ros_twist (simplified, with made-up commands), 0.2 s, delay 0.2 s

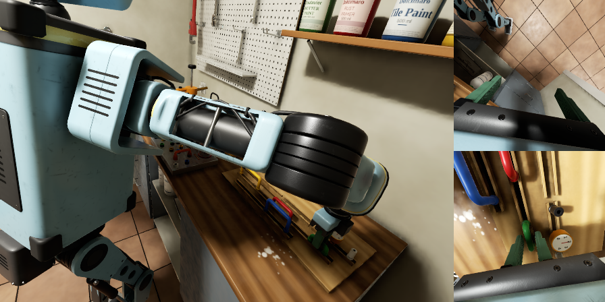R 203 -694 49, 0 0 -100, 84 -55 0, 24. L 253 447 198, 0 -1 -100, 0 100 -1, 110. Base. Camera -287 -562 538, 81 31 -50, 42 -90 12

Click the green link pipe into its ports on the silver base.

right_twist: {linear: {x: 0.000, y: 0.000, z: 0.000}, angular: {x: 0.00, y: 0.00, z: 0.00}}
right_gripper: {position: 0.000}
left_twist: {linear: {x: 0.000, y: 0.000, z: 0.000}, angular: {x: 0.00, y: 0.00, z: 0.00}}
left_gripper: {position: 0.110}
cmd_vel: {linear: {x: 0.000, y: 0.000}, angular: {z: 0.00}}
